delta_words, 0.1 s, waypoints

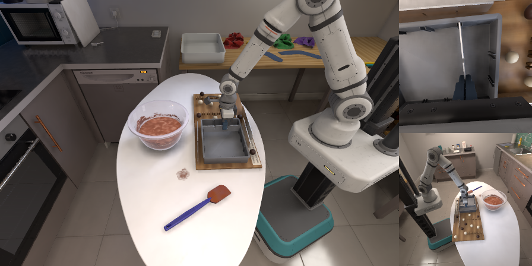R 123 630 711, 1 100 -1, -4 1 100, 1. Base. Camera 688, 0 69 73, 100 -1 0

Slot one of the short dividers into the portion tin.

R down 6 away 2 tipaway 1 close 1 B500500500
